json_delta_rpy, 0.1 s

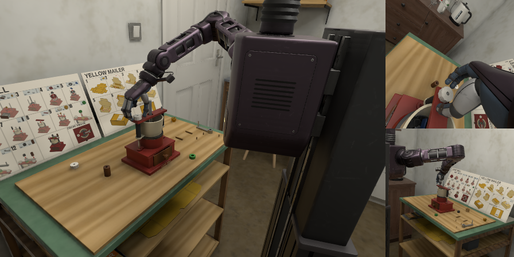R 427 -179 217, 0 0 -100, 61 79 0, 38, tips 13 14 104, 20 65 105, 6 65 105, -8 33 55, -18 33 50. Base. Camera 103 488 523, 17 -88 -43, -98 -22 5

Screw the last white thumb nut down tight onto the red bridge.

{"arm": {"rotation": {"roll": 0.1, "pitch": 0.1, "yaw": 7.8}, "grip": 0.48}}
